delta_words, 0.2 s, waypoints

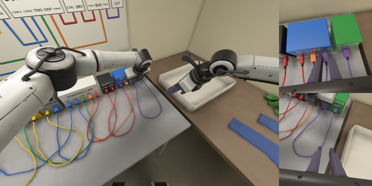R 153 391 365, -36 86 36, 71 0 70, 25. L -45 452 510, -24 87 42, 87 0 49, 17. Base. Head 0 48. Camera 502, 0 74 67, 100 0 0

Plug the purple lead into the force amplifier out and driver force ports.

R away 1 tipaway 0 L left 5 down 1 away 9 tipaway 1 close 17 E500500
